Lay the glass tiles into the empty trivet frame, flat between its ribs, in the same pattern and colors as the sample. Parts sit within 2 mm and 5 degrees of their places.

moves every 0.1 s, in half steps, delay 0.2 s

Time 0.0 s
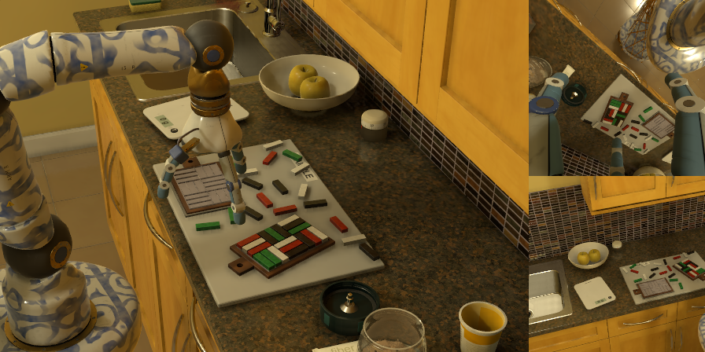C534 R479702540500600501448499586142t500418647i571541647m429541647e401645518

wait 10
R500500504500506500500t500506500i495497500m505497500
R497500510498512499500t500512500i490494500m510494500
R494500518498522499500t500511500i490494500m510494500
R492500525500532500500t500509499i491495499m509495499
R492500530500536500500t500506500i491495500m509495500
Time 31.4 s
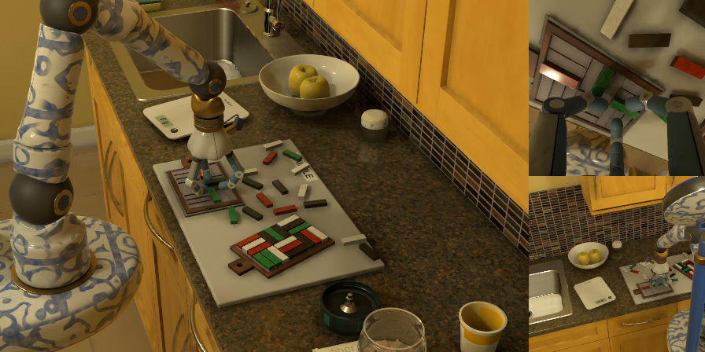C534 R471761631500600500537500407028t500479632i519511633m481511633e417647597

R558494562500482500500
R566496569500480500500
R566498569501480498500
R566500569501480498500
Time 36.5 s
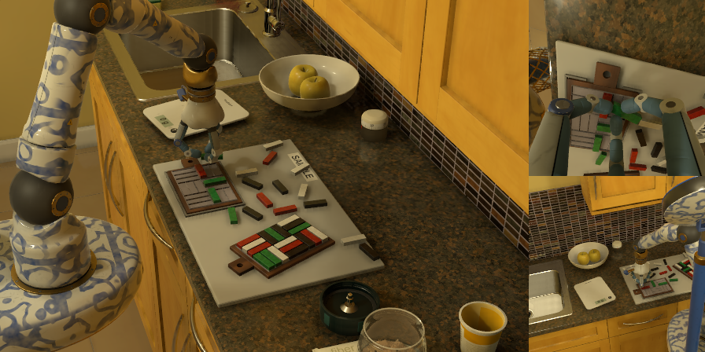C534 R463758656500600500600500509015t500485632i514507633m486507633e420650603

R461508487499476502500
R479506492499484502500
hold
hold
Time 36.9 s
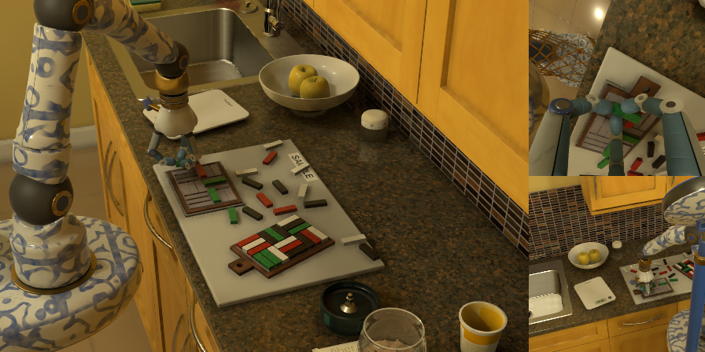C534 R451759651501600501595499531015t500485632i514507633m486507633e415647597

R502498501499500502500
hold
R500500500
hold
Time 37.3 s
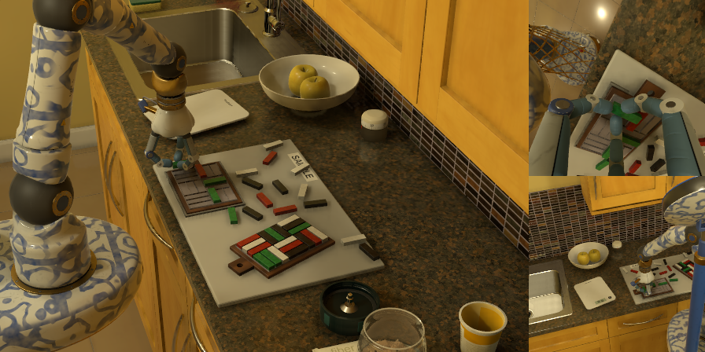C534 R450760651500600500594500534015t500485632i514507633m486507633e414647597

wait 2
R500506500
R500512500
R500514500500498500500
R500512500
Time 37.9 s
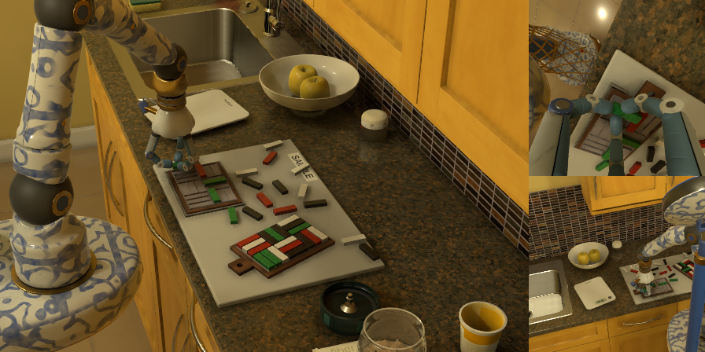C534 R450761651500600500594500534015t500485632i514507633m486507633e415647598

R500510500
R500508500
hold
R500502500
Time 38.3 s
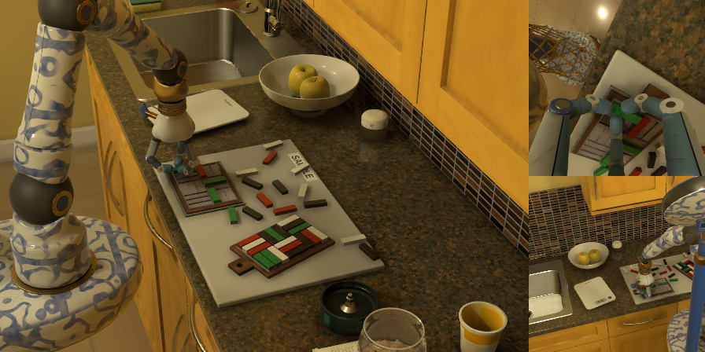C534 R450763651500600500594500535015t500485632i514507633m486507633e416648599

hold
hold
Ri498500499
Rt500498500i500501499m501500499
